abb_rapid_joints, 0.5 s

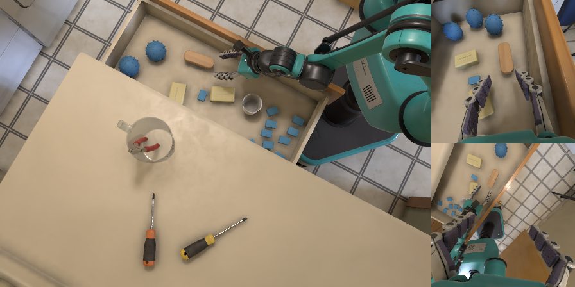R joints 14 9 95 0 90 6, 497 -298 1133, 0 0 -100, -34 -94 0, 116. L joints -35 49 162 -1 47 1, 563 -191 804, 57 -38 -73, -57 -82 -1, 58. Torso joints 124. Camera 703 182 1951, -4 -11 -99, -96 29 0
T_ROB_R: MoveAbsJ [14.3,8.5,95.2,-0.1,89.7,5.7], vmax, fine, tool0;
T_ROB_R: g_MoveTo 116.0;
T_ROB_L: MoveAbsJ [-35.1,49.2,161.5,-1.2,46.7,0.8], vmax, fine, tool0;
T_ROB_L: g_MoveTo 57.9;
Set_torso [124.2];

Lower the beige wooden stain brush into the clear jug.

T_ROB_R: MoveAbsJ [14.3,8.5,95.3,-0.1,89.7,5.6], vmax, fine, tool0;
T_ROB_L: MoveAbsJ [-35.1,52.3,162.9,1.1,44.8,-1.8], vmax, fine, tool0;
